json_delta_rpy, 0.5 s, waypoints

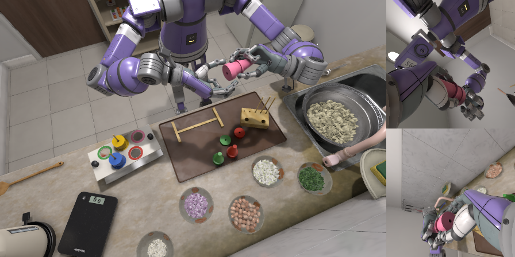R 467 -32 399, -18 98 0, 89 16 -42, 56, tips 15 11 124, 23 82 125, 6 82 125, -10 40 66. L 459 3 398, 13 -99 5, 98 12 -13, 33, tips 15 -22 124, 24 -70 125, 7 -71 125, -10 -43 56. Base. Camera 814 -256 855, -42 13 -90, 34 94 -2

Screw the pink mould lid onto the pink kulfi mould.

{"right": {"position": {"x": 0.0, "y": 0.0, "z": 2.0}, "rotation": {"roll": 3.2, "pitch": -16.5, "yaw": -0.4}, "grip": 0.45, "thumb": {"thumb_x": -0.1, "thumb_y": 2.7, "thumb_z": 0.0}, "index": {"index_x": 0.0, "index_y": -9.5, "index_z": 0.0}, "middle": {"middle_x": 0.0, "middle_y": -9.7, "middle_z": 0.0}, "ring": {"ring_x": -0.1, "ring_y": 0.6, "ring_z": -0.9}}, "left": {"rotation": {"roll": -6.9, "pitch": 33.5, "yaw": -2.1}, "grip": 0.19, "thumb": {"thumb_x": 2.4, "thumb_y": -29.0, "thumb_z": -9.0}, "index": {"index_x": -2.7, "index_y": 14.1, "index_z": -3.9}, "middle": {"middle_x": -1.1, "middle_y": 15.7, "middle_z": -5.3}, "ring": {"ring_x": 0.0, "ring_y": 0.9, "ring_z": 0.0}}, "base": {"forward": 0.0, "left": 0.4, "turn_left": 0.0}}
